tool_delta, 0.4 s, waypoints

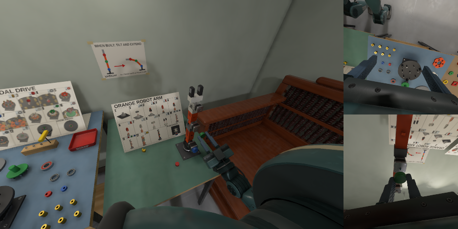R 141 393 341, -46 -28 84, -87 33 -36, 27. L -456 243 -6, 0 100 0, -93 0 -37, 110. Base. Head -22 38. Camera 622, 0 62 79, 100 0 0

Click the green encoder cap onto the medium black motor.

R502502513502495499474 L500500500 B500500500 E500500
